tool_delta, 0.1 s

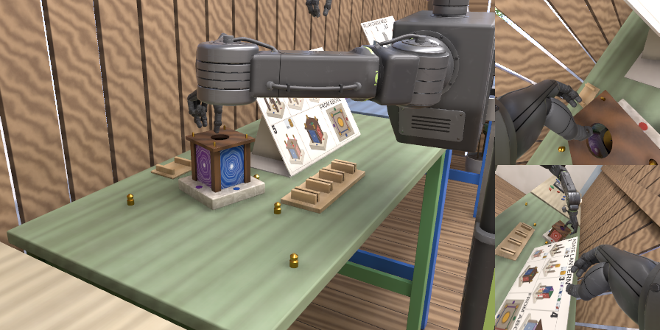R 201 119 1461, 0 100 0, -81 0 -59, 21, tips 12 23 104, 20 56 105, 6 56 105, -8 33 55, -18 33 50. L -93 346 1146, -2 100 -3, 62 -1 -78, 46, tips 13 -10 105, 20 -69 106, 5 -68 105, -8 -34 55, -18 -33 50. Base. Camera 502, 0 36 93, 100 1 0

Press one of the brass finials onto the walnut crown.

R500500500500500500501t500500500r500500500l500500500 L458493487500500500501t500500500i500500500m500500500r500500499l500500500 B500500500
